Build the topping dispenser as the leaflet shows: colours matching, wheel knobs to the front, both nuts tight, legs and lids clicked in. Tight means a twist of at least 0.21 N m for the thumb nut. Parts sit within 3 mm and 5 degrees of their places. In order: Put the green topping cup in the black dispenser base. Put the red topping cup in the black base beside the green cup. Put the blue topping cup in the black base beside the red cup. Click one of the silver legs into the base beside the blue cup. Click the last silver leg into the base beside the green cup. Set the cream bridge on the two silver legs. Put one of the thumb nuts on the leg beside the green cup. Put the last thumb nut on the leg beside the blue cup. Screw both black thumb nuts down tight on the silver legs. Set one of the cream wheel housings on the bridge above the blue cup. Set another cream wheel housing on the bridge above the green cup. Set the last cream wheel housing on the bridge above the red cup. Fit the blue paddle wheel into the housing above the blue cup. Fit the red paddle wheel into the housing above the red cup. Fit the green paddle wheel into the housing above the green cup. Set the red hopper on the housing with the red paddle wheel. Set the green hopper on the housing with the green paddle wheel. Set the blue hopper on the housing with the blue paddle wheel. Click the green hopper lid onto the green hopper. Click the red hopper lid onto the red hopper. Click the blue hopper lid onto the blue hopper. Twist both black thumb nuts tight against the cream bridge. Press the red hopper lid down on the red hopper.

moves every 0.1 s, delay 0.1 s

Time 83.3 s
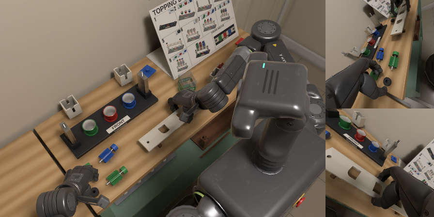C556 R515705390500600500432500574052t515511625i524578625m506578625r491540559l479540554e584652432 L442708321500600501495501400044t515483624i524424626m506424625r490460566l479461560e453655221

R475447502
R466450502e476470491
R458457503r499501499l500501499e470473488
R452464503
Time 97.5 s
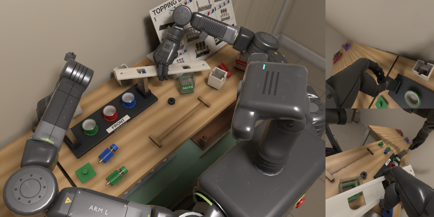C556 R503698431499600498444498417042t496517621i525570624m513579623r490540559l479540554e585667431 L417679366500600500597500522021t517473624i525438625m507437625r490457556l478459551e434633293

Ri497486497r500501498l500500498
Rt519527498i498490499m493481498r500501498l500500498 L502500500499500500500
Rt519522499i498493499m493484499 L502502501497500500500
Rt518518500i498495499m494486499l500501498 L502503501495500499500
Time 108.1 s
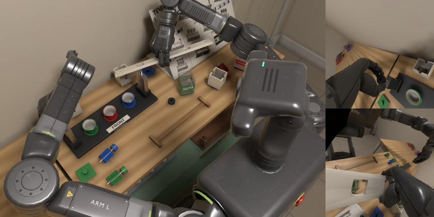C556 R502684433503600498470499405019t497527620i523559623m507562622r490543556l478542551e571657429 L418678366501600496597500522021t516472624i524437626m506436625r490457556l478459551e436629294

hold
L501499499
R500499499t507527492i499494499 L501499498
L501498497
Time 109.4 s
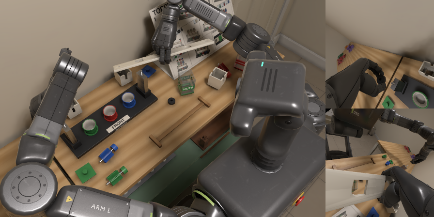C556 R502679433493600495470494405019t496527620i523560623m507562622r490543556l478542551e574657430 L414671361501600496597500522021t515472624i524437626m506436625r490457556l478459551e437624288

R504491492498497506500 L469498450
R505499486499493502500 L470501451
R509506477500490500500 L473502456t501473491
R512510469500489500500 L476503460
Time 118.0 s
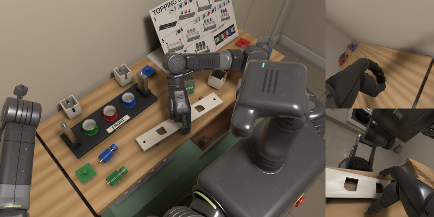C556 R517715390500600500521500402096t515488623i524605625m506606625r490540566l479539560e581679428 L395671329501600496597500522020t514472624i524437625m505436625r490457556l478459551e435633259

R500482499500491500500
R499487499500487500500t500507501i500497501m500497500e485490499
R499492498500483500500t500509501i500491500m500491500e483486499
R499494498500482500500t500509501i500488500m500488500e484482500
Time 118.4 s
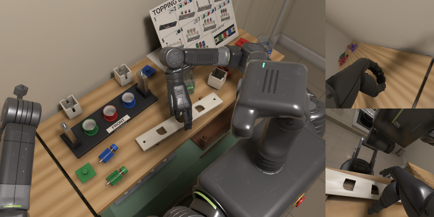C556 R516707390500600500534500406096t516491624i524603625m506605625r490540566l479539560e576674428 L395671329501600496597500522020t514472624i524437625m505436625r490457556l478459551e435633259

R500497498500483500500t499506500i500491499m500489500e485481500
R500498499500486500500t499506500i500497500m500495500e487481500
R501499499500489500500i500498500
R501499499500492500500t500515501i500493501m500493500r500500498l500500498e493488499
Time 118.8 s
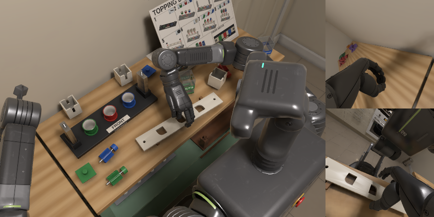C556 R515706389500600500553500415077t515501624i523592625m506593625r490540566l479539560e571667428 L395671329501600496597500523020t514472624i524437625m505436625r490457556l478459551e435633259

Rt500501500i500499500m500498500r500499500l500500499
R501499500r500500501l500501500
Rr500500501l500500501
hold
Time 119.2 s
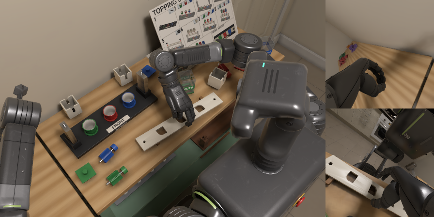C556 R515706389500600500557499418070t515505625i523590626m506590625r490540566l479539559e571665428 L395671329501600496597500522020t514472624i524437625m505436625r490457556l478459551e435633259

hold
R501506500e499496501
R501513500501499500500e500494501
R501517501e500498500
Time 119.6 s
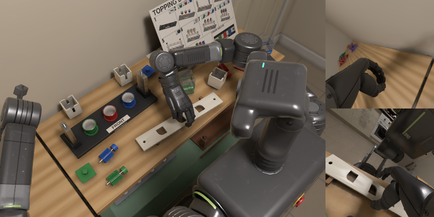C556 R515708389500600500557500418073t515502624i523591625m506591625r490540566l479539560e571665428 L395671329501600496597500522020t514472624i524437625m505436625r490457556l478459551e435633259

R501515500t500504500i500497500m500497500e500503499
R502514500t500506500i500495500m500495500
R502512499t500506500i500495500
R501508500t500505500i500495500m500495500
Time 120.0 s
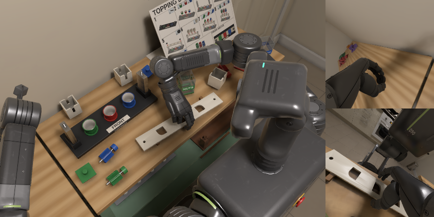C556 R515715389501600500558500418064t515507624i523586625m506587625r490540566l479539560e571666428 L395671329501600496597500522020t514472624i524437625m505436625r490457556l478459551e435633259

Rt500505500i500495500m500495500
Rt500505500i500495500m500495500
Rt500504500i500495500m500495500
Rt500499500i501500500m500495500
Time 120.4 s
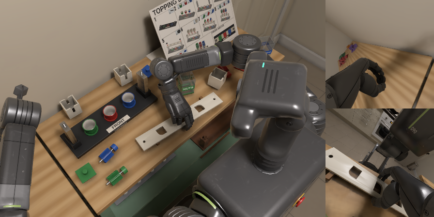C556 R515716389501600501558500418056t515511624i524581625m506581625r490540566l479539560e571667428 L395671329501600496597500522020t514472624i524437625m505436625r490457556l478459551e435633259

Rt501512499i500495500m500495499r500500499l500500499
Rt502527496i499488499m500490498r500500497l501500497
Rt503538491i498482497m500485496
Rm500484496r500500497
Rt503537490i498480496m500481495r500500497l501500497
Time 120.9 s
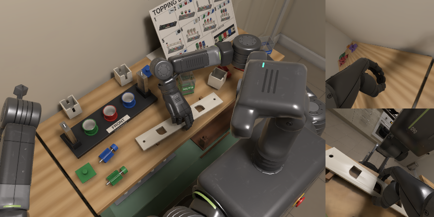C556 R515716389501600501558500418052t515514624i524581625m506581625r490540563l479539557e571667428 L395671329501600496597500522020t514472624i524437625m505436625r490457556l478459551e435633259

hold
R502494500r500500497
R501485500r500500497l500500498
R500476500500502501500
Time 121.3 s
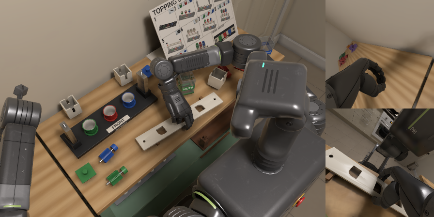C556 R515715389501600501558500418052t515514624i523580625m506580625r490540560l480539554e571667428 L395671329501600496597500522020t514472624i524437625m505436625r490457556l478459551e435633259

R498472500500505501500
R497474500500510500500t502537490i499481497r500501498l500501498
R496478500500515500500e505489503
R494483500500519500500e507490503
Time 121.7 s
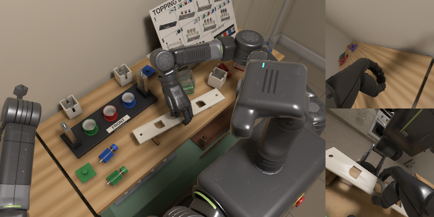C556 R514705389500600501551500414052t515514624i524580625m506580625r491540558l479540552e571663428 L395671329501600496597500522020t514472624i524437625m505436625r490457556l478459551e435633259

R493485501500522500500t503537490r499501499l500501499e508491503
R491485501500522500500e508493503
R490485501500522500500e506494502
R488485500499521501500r500502499l500501500e506494502
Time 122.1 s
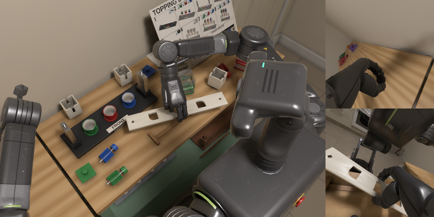C556 R510700390501600501521501402052t514514624i524580625m507580625r490541557l478541551e575659430 L395671329501600496597500522020t514472624i524437625m505436625r490457556l478459551e435633259

R487485501500521501500e504492501
R486486501500521500500e503493501
R485486501500522500500e503492501
R484486501500522500500
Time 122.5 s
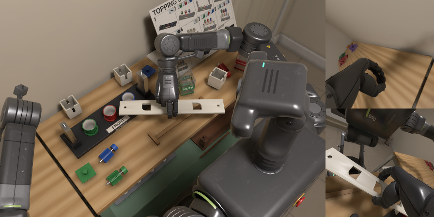C556 R505695390501600500497500400052t514514624i524580625m507580625r490543556l478542551e576657430 L395671329501600496597500522020t514472624i524437625m505436625r490457556l478459551e435633259

R483487501500521501500
R482487501500521501500
R482487501500522501500
R481487502500522500500
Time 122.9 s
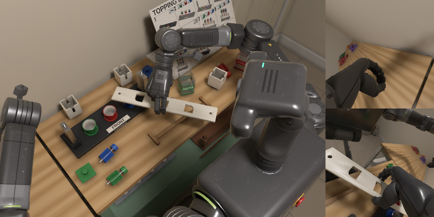C556 R497690390501600500466500406052t514514624i524580625m507580625r490543556l478542551e576653430 L395671329501600496597500522020t514472624i524437625m505436625r490457556l478459551e435633259

R481487501500521500500e498489499
R480489501500521500500t504537490e496487498
R480489501500521501500e496486498
R479489502500522501500
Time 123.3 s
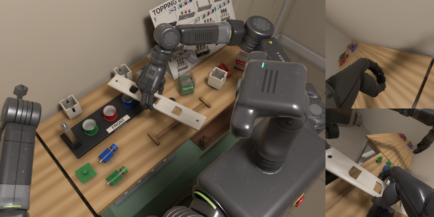C556 R489686391501600500441500419052t515514624i524580625m507580625r490543556l478542551e575649430 L395671329501600496597500522020t514472624i524437625m505436625r490457556l478459551e435633259

R479489502500522501500
R479489502500522500500
R479489501500521500500
R479490501500521500500
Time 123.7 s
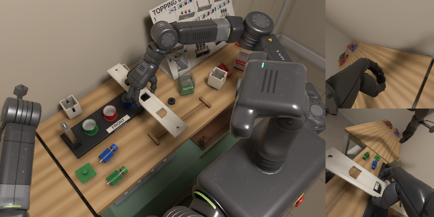C556 R481683392501600499421500439052t515514624i524580625m507580625r490543556l478542551e572644428 L395671329501600496597500522020t514472624i524437625m505436625r490457556l478459551e435633259

R479490501501522501500
R480491501501522500500e488481492
R480491501500521500500e487481491
R480491502500521501500e486481490
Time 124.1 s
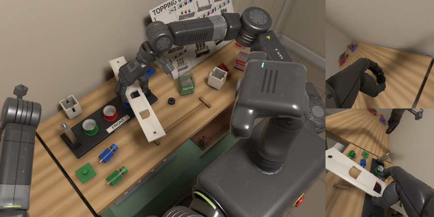C556 R472680392501600499407501464052t515514624i524580625m507580625r490543556l478542551e568637426 L395671329501600496597500522020t514472624i524437625m505436625r490457556l478459551e435633259

R480493502500522501500e488481490
R481493501500522501500
R482494501500522500500
R482493501500521500500
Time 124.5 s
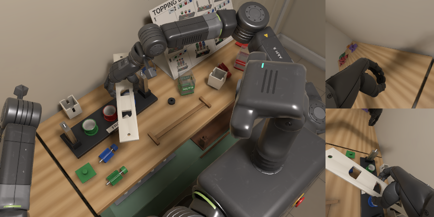C556 R464678393500600499400500492052t515514624i524580625m507580625r490543556l478542551e563631421 L395671329501600496597500522020t514472624i524437625m505436625r490457556l478459551e435633259

R483494501500521500500
R484495501500521501500
R485495501500522501500
R486496501500522500500t505537490m499482495
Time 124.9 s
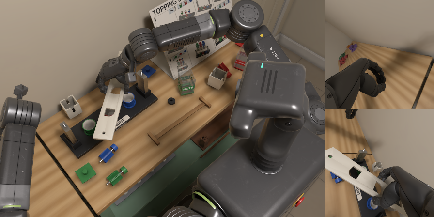C556 R457676393500600499402500519052t515514624i524580625m507580625r490543556l478542551e557626416 L395671329501600496597500522020t514472624i524437625m505436625r490457556l478459551e435633259

R487496501500522500500
R488497500500521500500e481488480
R489497500501521500500
R491498500501522500500
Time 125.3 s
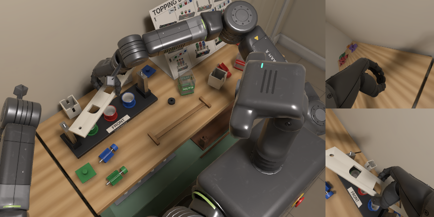C556 R453676393500600499410501543052t517513625i524580625m506580625r490543556l478542551e551623411 L395671329501600496597500522020t514472624i524437625m505436625r490457556l478459551e435633259

R492499500500522501500
R494500501500520501500
R496499501500518500500t502537490e483505487
R497503500500513500500e486511493
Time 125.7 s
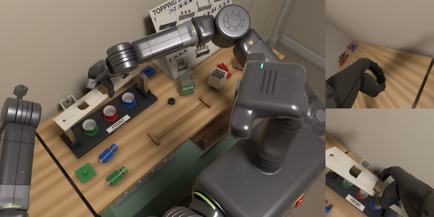C556 R449676394499600499427500568052t517513625i524580625m506580625r490543556l478542551e543621403 L395671329501600496597500522020t514472624i524437625m505436625r490457556l478459551e435633260

R498510500500507500500e489520501
R499513499e492519503
R501508500500501500500e495512502
hold
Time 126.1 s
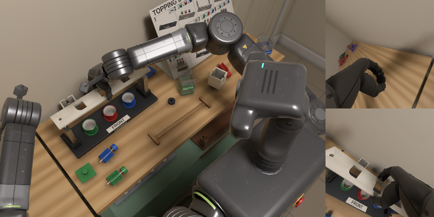C556 R448680394500600499431500573052t516513625i524580625m506580625r490543556l478542551e541626403 L395671329501600496597500522020t514472624i524437625m505436625r490457556l478459551e435633259

hold
Rt501537490 L502499499
hold
hold
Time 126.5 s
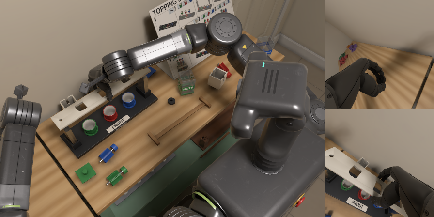C556 R448680394500600499432500573052t516514625i524580625m506580625r490543556l478542551e541627404 L395671329501600496597500522020t514472624i524437625m505436625r490457556l478459551e435632259

hold
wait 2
R502497501
hold
hold
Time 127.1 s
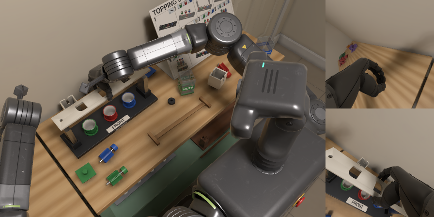C556 R448680394500600499432500573052t515514624i524580625m506580625r490543556l478542551e541627404 L395671329501600496597500522020t514472624i524437625m505436625r490457556l478459551e435632259

hold
R502501499
R502504499499500499500e497511502
R502506500e497513503 Le501498500
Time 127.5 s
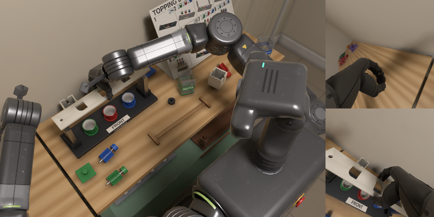C556 R448680394500600499432500573052t515514624i524580625m506580625r490543556l478542551e541627404 L395671329501600496597500522020t514472624i524437625m505436625r490457556l478459551e435632259

R502506501e496513503
R501504500e498511502
R502505499e496513502 Lt502473490i497516494m501513494
R502504499e498508501
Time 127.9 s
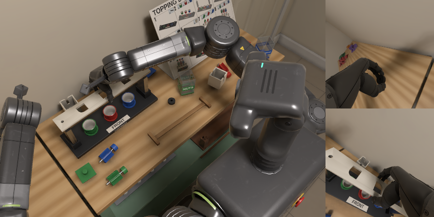C556 R448683394500600498432502573052t515514624i524580625m506580625r490543556l478542551e540631405 L395671329501600496597500522020t514472624i524437625m505436625r490457556l478459551e436632259

hold
hold
hold
R502503500
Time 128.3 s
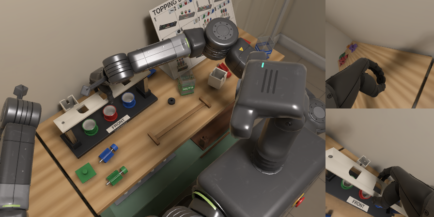C556 R448684394501600498432502573052t515514624i524580625m506580625r490543556l478542551e540633406 L395671329501600496597500522021t514472624i524437625m507436625r490457556l478459551e436631259

R502507500e498511502
R502510500e497516503
R501509500t502528494i499486498m499486497e497515502
R501506500t500510499i500495500m500495499 Lt504473491i497515495
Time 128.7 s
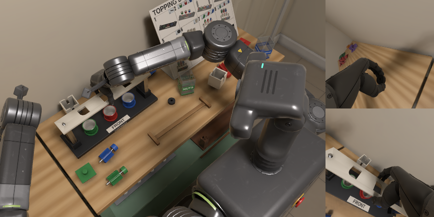C556 R448687394501600498432502573052t515514624i524580625m506580625r490543556l478542551e540636407 L395672329501600496597500522021t514472624i524437625m507436625r490457556l478459551e436632259

Rt500499500i500501500m500501500
Rt500499500
R502500499t500499500i500502500m500502500
Rt500498500i500502500m500502500
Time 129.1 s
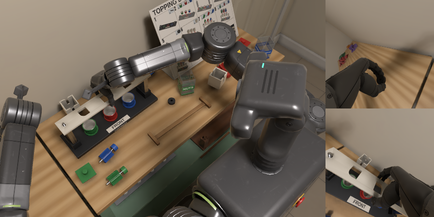C556 R448688394500600498432502573057t515511624i524582625m506582625r490543556l478542551e539638407 L395671329501600496597500522021t514473624i523437626m507436625r490457556l478459551e436632259

Rt500494500i500506500m500505500r500499501l500499501
Rt500490500i500511500m500511500r500497503l500500503 Lt504472490m499512495
Rt500489500i499512500m500512500r500498506l500499503
Ri499507500m500507500r500500505l501498506
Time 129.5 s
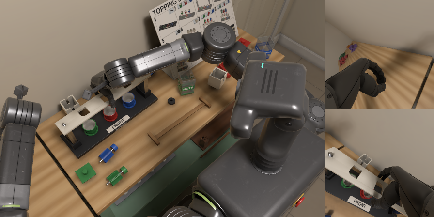C556 R448688394501600498432502573076t515502625i524593626m506592625r490540559l478541553e539638407 L395671329501600496597500522021t515473624i523437626m506436625r490457556l478459551e436632259

Rt500497500i500501500r500500503
Ri500499500r500500502l500500503
Rr500500502l500500502
Rr500500502
Rr500500502
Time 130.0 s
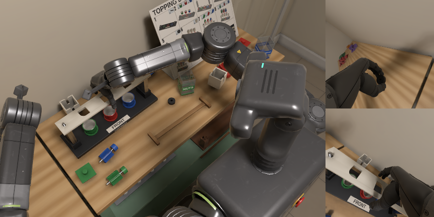C556 R448688394501600498432502573081t515499625i524594626m506595625r490541564l478539559e539638407 L395671329501600496597500522021t515473624i523437626m506436625r490457556l478459551e436632259

Rr500500502l501500501
hold
Rr500500501
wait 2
R502498500 L502498501
R502490500 L506498508
R503480499500499500500 L512497517
R507473497500496500500 L519496528
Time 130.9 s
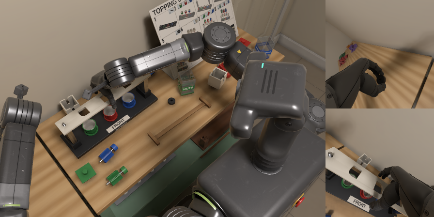C556 R448687394501600498432502573081t515499625i524594626m506595625r490541566l479539560e539638407 L395671330501600496597500523021t515473624i523437626m506436625r490457556l478459551e436631260

R514472493500491501500t500502500i500498500m500497500 L525495537
R527478489500485501500t500507500i500492500m500492500 L529496544
R538487486501481500500t500511500i500489500m500488500 L531497548
R548497486501479500500t500510500i500489500m500488500e538498528 L532500550e504488548
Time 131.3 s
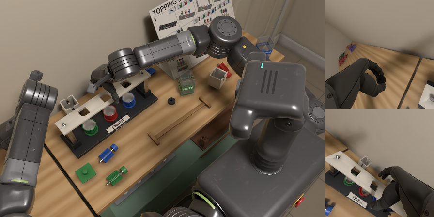C556 R455677391500600498422501563072t515503625i524590626m506590625r490541566l479539560e548633413 L404670345501600496597500522021t515473624i523437626m506436625r490457556l478459551e435627276

R553505489500479500500t500510500i500489500m500489500e544503530 L532503549e506491548
R557513496500479500500t500509500i500496500m500495500e550510531 L527509542e507494542
R557520502500479500500t500503500i500495500m500496500e554517531 L522514534e505501536
R555524510500480500500t500502500 L513517520
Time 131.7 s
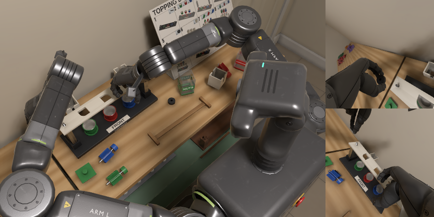C556 R474680388500600500408500540049t515515625i524579626m506578625r490541566l479539560e566636424 L415673362501600496597500523021t515473624i523437626m506436625r490457556l478459551e437624292

R552528517499480499500t500502500m500497500 L507517509
R548529524499480499500t501514498i499493499m500493498r500500498l500500498 L502512501
R544531530500480499500t500502500i500499500m500499500r500500501l500499500
R540532535500480500500i500501500m500502500r500500501e559525507
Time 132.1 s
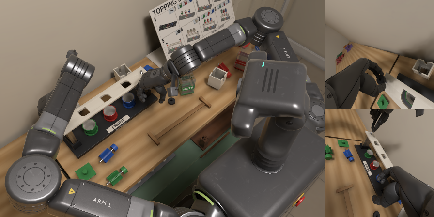C556 R491689393500600500402500518041t515519625i523575625m506575625r490541565l479539559e583644431 L417678366501600496597500523021t515473624i523437626m506436625r490457556l478459551e437626295

R534532537500480500500l500500501 L501498499
R526529534500481501500t500497500 Lt502472490i499515495
R519526528500482500500
R511520519500487500500
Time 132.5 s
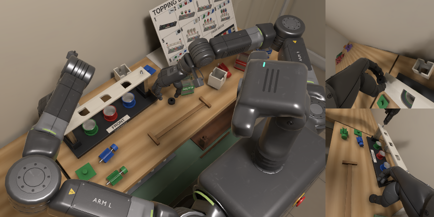C556 R504701407500600500400500492043t515518625i524576625m506576625r490540566l479539560e603653433 L418678366501600496597500522021t515473624i523437626m506436625r490457556l478459551e437626295

R506515512501492500500
hold
R502502501
hold
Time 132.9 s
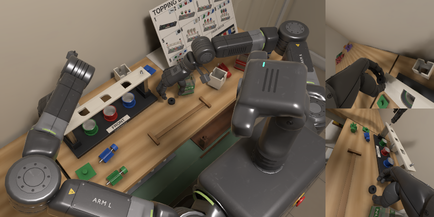C556 R507708412500600500402500479044t515517624i524576625m506576625r490540566l479539560e607657432 L417679366501600496597500522020t513473624i525438626m506436625r490457556l478459551e437626295

R501499499500500500500
hold
Lt505472490
hold
hold
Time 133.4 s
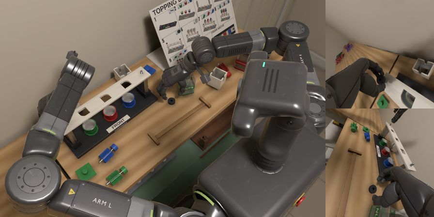C556 R507708412500600500402500479044t515517624i524576625m506576625r490540566l479539560e607657432 L417679366501600496597500522020t514473624i525438626m506436625r490457556l478459551e437626295

hold
hold
R499499499
hold
hold
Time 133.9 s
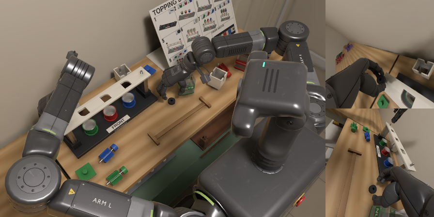C556 R507708412500600500402500479044t515517624i524576625m506576625r490540566l479539560e607657432 L417678366501600496597500522021t515473624i525438626m506436625r490457556l478459551e437626295

hold
L500501499
L500504499500500499500
L500506499
R500501499 L500505499
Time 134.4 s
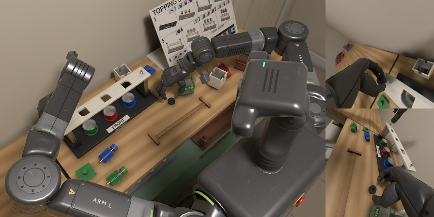C556 R507708412500600500402500479044t515517624i524576625m506576625r490540566l479539560e607657432 L417679366501600496597500522021t515473624i525438626m506436625r490457556l478459551e437627295

R500507499 L500504499
R500514499 L501504499
R501518499 L501503499
R500517499500499500500t500504500i500497500m500498500 L501503499
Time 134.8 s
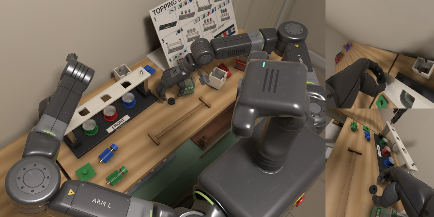C556 R507711412500600500402500479044t515517624i524576625m506576625r490540566l479539560e607658432 L417681366502600496597499522020t515473624i525438626m506436625r490457556l478459551e436628295

R500515499t500506500i500495500m500495500
R500514499i500495500
Rt500505500i500495500m500495500e499501500 Lt505472490i496515494
R501504499t500504500i500495500m500496500
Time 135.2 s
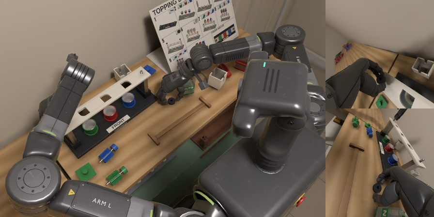C556 R507718412500600500402500478034t515523624i523571625m506572625r490540566l479539560e606661432 L417681366501600496597500522020t515473624i525438626m506436625r490457556l478459551e436628295

Rt500504500i500495500m500496500
R500500499t500505500i500495500m500496500
Rt500505500i500495500m500496500
Rt500506500i500494500m500496500
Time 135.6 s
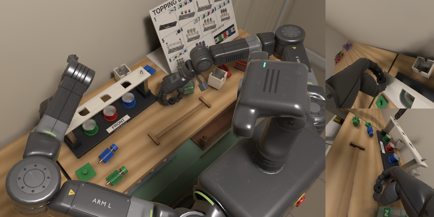C556 R507718412500600500402500478027t515525625i524566626m506567625r490540566l479539560e606661432 L417682366502600496597499522021t516473624i523437626m506437624r490457556l478459551e436628295

Rt500501499i500500499m500496500
Rt500504499i500498499m501500500
Rt501514496i499493498m500496498r500500499l500500499 Lt502472489m500511496
Rt502525493i498487497m500492496r500500497l500500497
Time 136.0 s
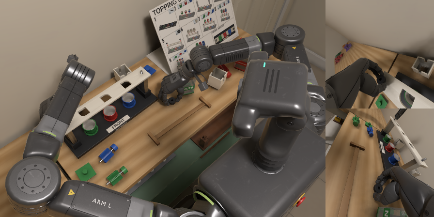C556 R507718412500600500402500478026t515524625i524565625m506565625r490540566l479539560e606661432 L417682366502600496597499522021t516473624i523437625m506437624r490457556l478459551e436628295

Rt503532489i498484495m499487495l501500497
R501495499m499487495r500500497 L500500499
R501485499t503529490r500500497l501501498 L500503499
R500472499500499500500t503525492i497487496m500487495l501500498 L500504499500503500500
